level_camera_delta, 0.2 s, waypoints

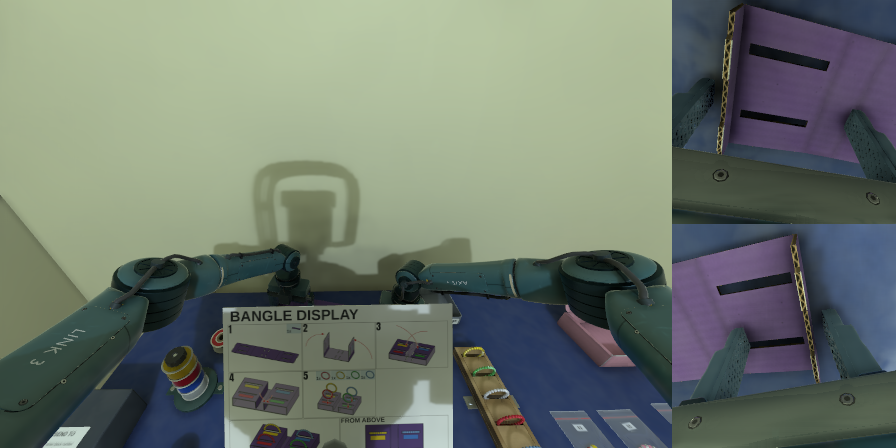R 165 585 399, -8 100 2, 97 8 -21, 62. L -135 588 466, -1 100 1, 98 1 -21, 109. Base. Camera 603, 0 51 86, 100 0 0

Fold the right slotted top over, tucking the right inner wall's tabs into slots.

R494503503500501499500 L500509499500500503501 B500500500
